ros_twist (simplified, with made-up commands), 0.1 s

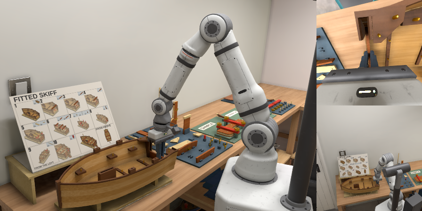R 447 -39 90, 0 0 -100, 41 91 0, 6. Camera 46 1097 698, 33 -89 -30, -93 -36 4

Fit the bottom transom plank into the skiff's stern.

twist: {linear: {x: 0.001, y: 0.000, z: -0.005}, angular: {x: 0.00, y: 0.00, z: 0.00}}
gripper: {position: 0.023}
